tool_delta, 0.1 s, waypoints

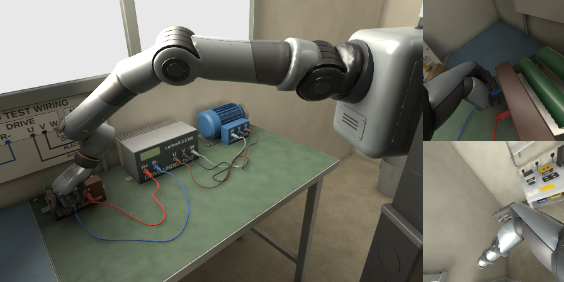R 688 1 1030, -62 39 68, 78 32 53, 96, tips 17 -13 122, 29 106 123, 6 107 125, -18 107 121. L -413 512 625, -7 99 8, 70 -1 72, 21, tips 16 -29 124, 25 -66 125, 6 -67 124, -13 -41 61. Base. Camera 566, -2 46 89, 100 3 0

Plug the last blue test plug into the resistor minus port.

R500500500 L485500500502504479490t501495500i499506500m500505501r500501506 B500500500
